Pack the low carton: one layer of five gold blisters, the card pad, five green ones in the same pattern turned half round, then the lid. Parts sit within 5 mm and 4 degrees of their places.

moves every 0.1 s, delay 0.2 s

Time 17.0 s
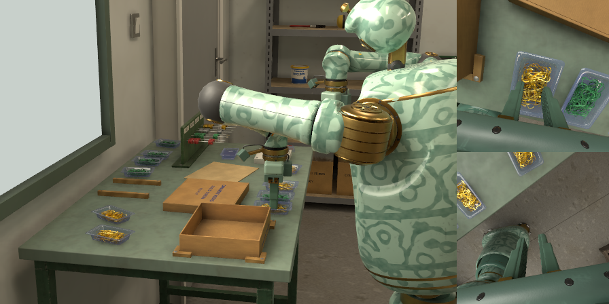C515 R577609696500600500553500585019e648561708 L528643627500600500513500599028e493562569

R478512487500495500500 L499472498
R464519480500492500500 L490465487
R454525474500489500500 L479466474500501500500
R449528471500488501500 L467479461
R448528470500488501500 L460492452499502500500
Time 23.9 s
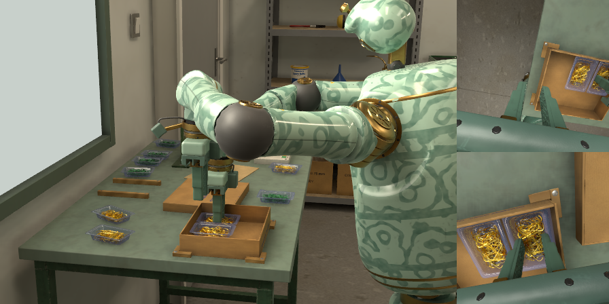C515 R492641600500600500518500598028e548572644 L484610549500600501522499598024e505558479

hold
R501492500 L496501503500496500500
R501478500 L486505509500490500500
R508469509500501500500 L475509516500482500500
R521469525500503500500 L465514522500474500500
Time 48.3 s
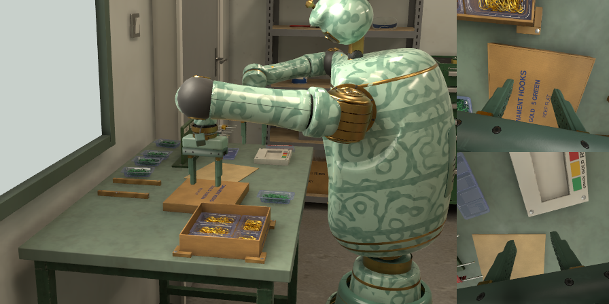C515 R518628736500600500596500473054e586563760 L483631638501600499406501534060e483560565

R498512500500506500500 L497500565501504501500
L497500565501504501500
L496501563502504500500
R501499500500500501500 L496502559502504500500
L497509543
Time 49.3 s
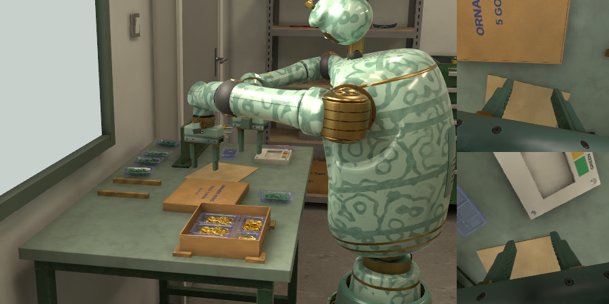C515 R516635736500600500590500456054e583566759 L480635687501600500410501543060e501569619

hold
R500501499 L499501499500500500494
R499508499 L499509499500500500500
R499517498 L499518499500501501500
R499522498 L499523499
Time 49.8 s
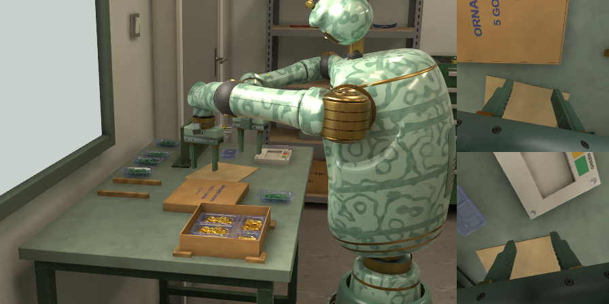C515 R516635736499600500590500456054e583566759 L479636687500600500410500543060e501569619

R499521498 L500522500
R499516497500500500500 L502517502
R499511496 L503511504
R498505495 L503505505
R498501494 L504503505
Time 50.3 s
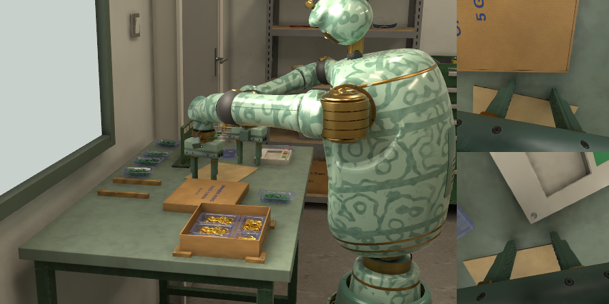C515 R515645735500600500590500456054e580569759 L479647688500600500410500544054e502576621

R498500495 L504503505
hold
hold
R498490497 L504493505
R498479495 L504482503
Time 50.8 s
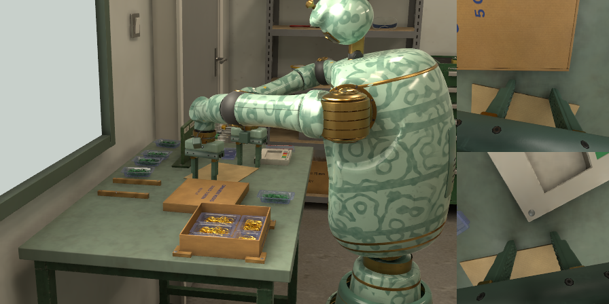C515 R515646734500600501590500456054e579570758 L479647688498600498410499544053e504576623

R498470486 L504472492502499499500
R499469473499498501500 L506469479
R498478460499497501500 L507478465502498499500
R498489452499496500500 L508489456501497498500
R498495448498496500500 L508495451501497498500
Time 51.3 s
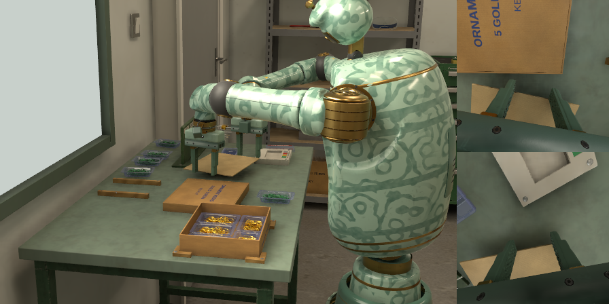C515 R515634726500600501590500457054e577566758 L480636680498600499410498543053e494567610

R498496447498496501500 L508495450501497498500e478494447
R498496447498496501500 L508495450501496498500e483496448
R498496447498496501500 L508496451e488495451
R498496446498496501500 L507496451501497499500e491496450
R499496447498496502500e466498479 L508496451501497499500
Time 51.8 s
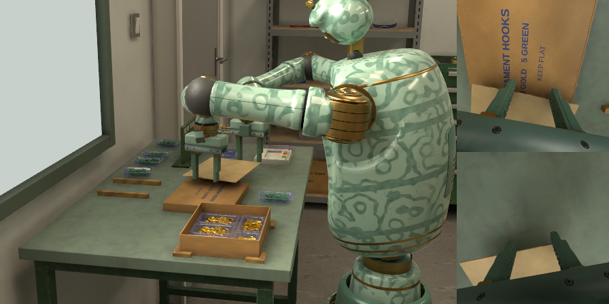C515 R514633703501600501592499461054e566565753 L482635655498600499408499539053e485563588

R499496449498496502500e468498478 L507496454501497499500
R498495453498496502500 L507495458500497499500
R498496461498496501500 L506496467500497498500
R498497471 L505497478
R498498483 L504498490
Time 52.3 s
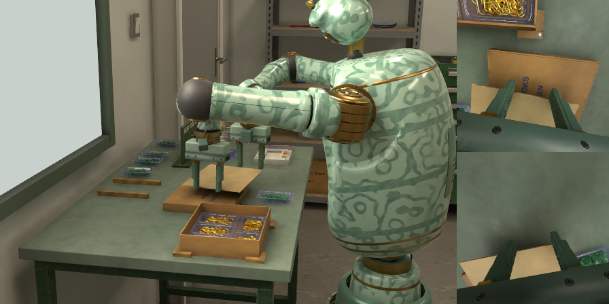C515 R514632680501600502594500465054e549564743 L484633630498600499406499535053e483560563

R498499491498498502500
hold
R498499496
R498498494 L502498502502499499500
R498498485498498502500 L503498492
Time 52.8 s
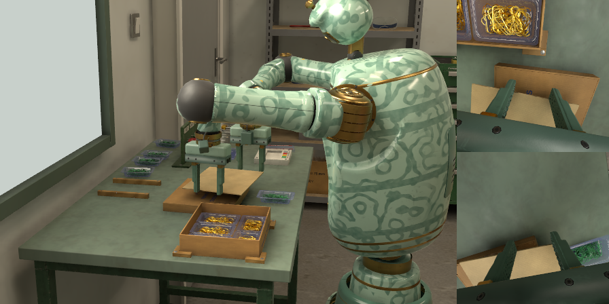C515 R514632675502600502594499466054e544565738 L485633625499600498406500534053e483560557

R498498474498497502500 L504498480502498500500
R498499461499496502500 L505498466502497500500
R498499452499496501500 L506498457502496499500
R498498446498496501500 L507498451502496499500
R498497444498495502500 L507498449502496500500
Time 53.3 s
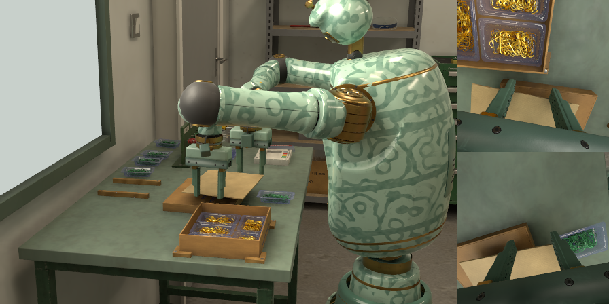C515 R514632664501600502595500469054e538565732 L486633614499600498405499532054e485560548

R498498444498495502500 L507498448501496500500
R498499443498495502500 L507498448501496500500
R498499443497495501500 L506498448501496499500
R498498443497495502500 L507498448501496499500
R498498443498495502500 L507499448501496500500
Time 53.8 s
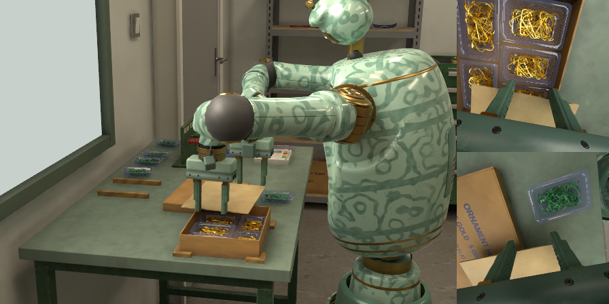C515 R513631635501600502597500475054e524566704 L488633583498600499403499526054e503562515

R498498444498495502500 L507499449501496500500
R498498445 L507499451501496499500
R499498449497496501500e500507456 L507499455501496499500
R499498458497496501500 L506498465502496500500
R499499469497496502500 L505498476
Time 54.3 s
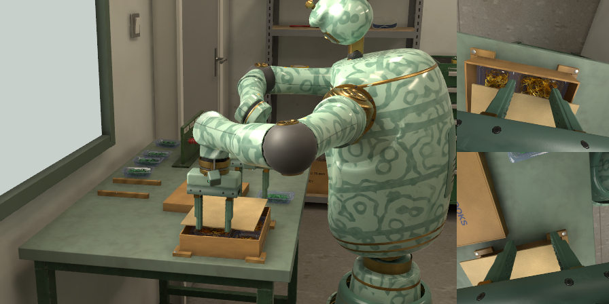C515 R513631611500600503598500479054e521566683 L491633559498600499402499521054e525569498

R499499481 L504499489501498499500
L503499498
hold
hold
R500500502 L503501509
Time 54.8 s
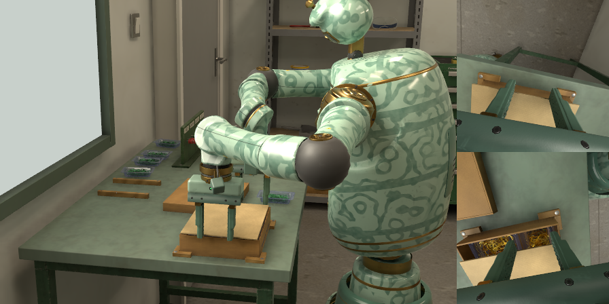C515 R513631602500600502598501482054e522568672 L492632549498600499402498519054e538574493

R500503508 L503502514
R500505509498499500500 L503503515
R501505506 L503503511
R501503502 L502502505
R501500501 L501500501
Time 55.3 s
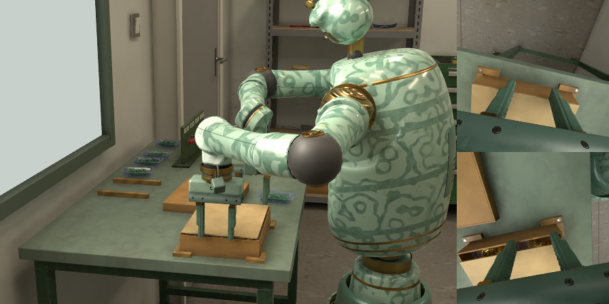C515 R513633606500600502598500482054e521569675 L492634552498600499402499519054e535573494

R501493503
R501486505499499500500
R501476506
R501470505 L501500500
R501477503
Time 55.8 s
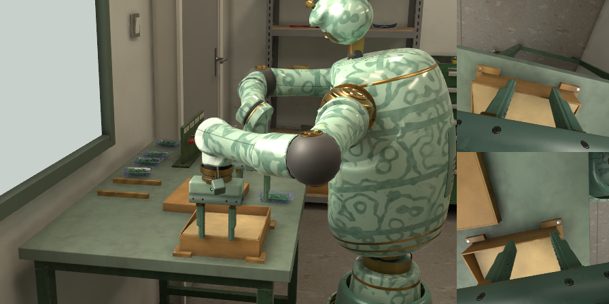C515 R513630607500600500598500483054e521568678 L492634553499600500402499518054e535573494

hold
hold
hold
hold
L501499503
L501499506
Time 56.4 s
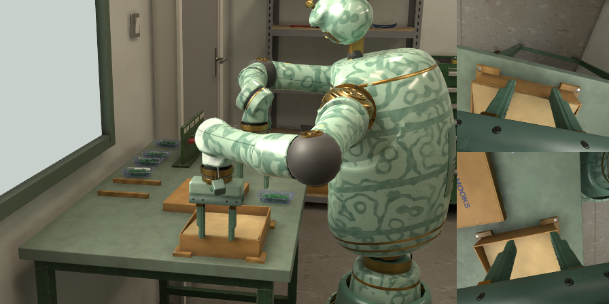C515 R513622608500600500599500483054e521562680 L492634553499600500402499518054e535573494

L501500505
L501500502
hold
hold
R501498514500501500500 L497487503500505500500
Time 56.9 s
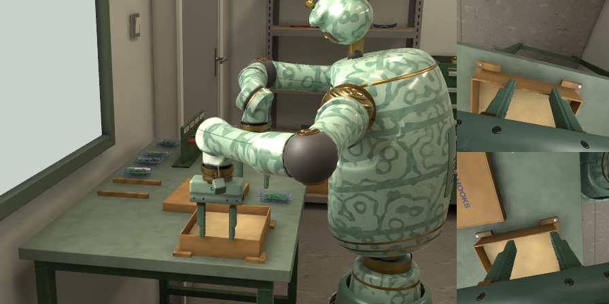C515 R514622608500600500599500483054e521562680 L492634554499600500402499518054e533572495

R503497529500502500500 L493474507500511500500
R504495545500504500500 L487466514500520500500
R505494556500505500500e507499555 L483464519500528499500
R505493562500506500500 L480463521500532499500
R505494564500506500500 L480465520500531499500
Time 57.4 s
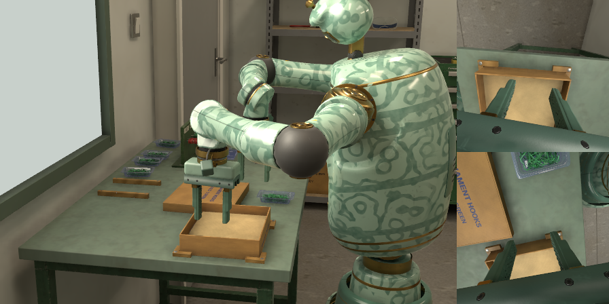C515 R515621622499600500598501479054e522561691 L488624558499600500408499538054e529570496

R506493564501505499500 L485472516500525500500
R506494565501505499500 L490480511500518500500
R506494565501506499500 L495490505500509500500
R506493564501506500500 L498496502500503500500
R506493564501505500500
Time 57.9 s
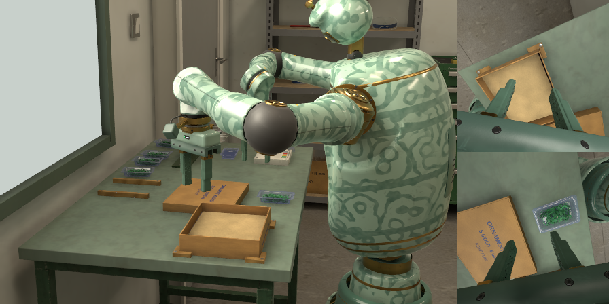C515 R517618655499600499595500469054e532559723 L480609566500600500433500574054e517562504

R505493564501505499500
R505494565500506499500
R505494565500506500500
R506493565501506500500 L501500500
R505493564501506500500
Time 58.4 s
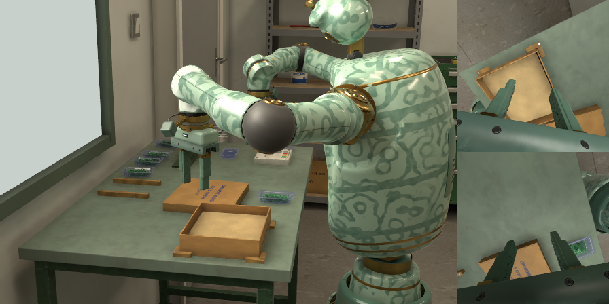C515 R520615688500600499592500460054e557557747 L480609566500600500434500575054e516561504

R505493564501505500500
R505493565501505500500
R505494566501506499500e524502505 Le501493500
R505494565501506499500
R505493566501506500500
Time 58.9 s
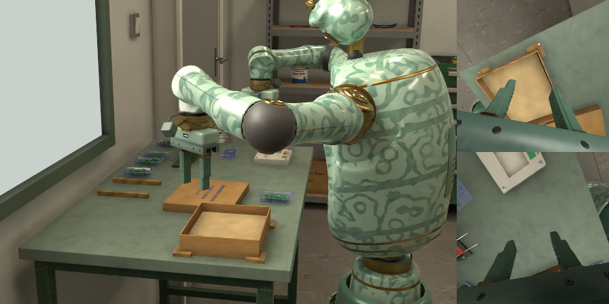C515 R523611722499600499587500451054e583558759 L480609567500600500434500575054e516561504

R505493566501505501500
R505493566501505500500
R505493565501506500500
R505493565502506499500
R506493566502506499500
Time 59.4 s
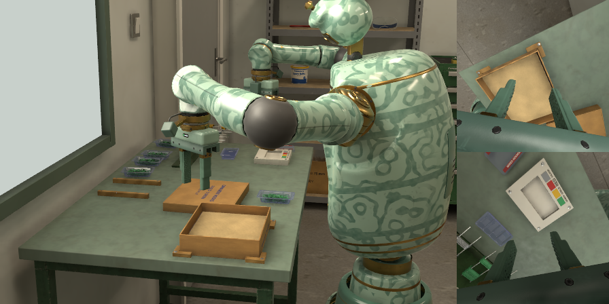C515 R525608758499600499581500441054e597561761 L480609567500600500434500575054e516560504

R505493565501505500500
R505494560501505500500
R504495548501504500500
R503496535502503500500
R502497519
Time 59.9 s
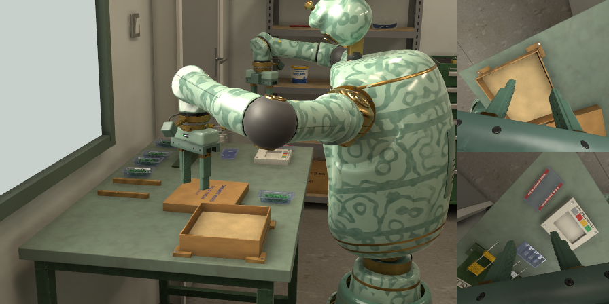C515 R528605789500600498575499434054e594559760 L480609567500600500434500575054e516560504

R501499507
hold
hold
R500499500
B500499506
B500498517
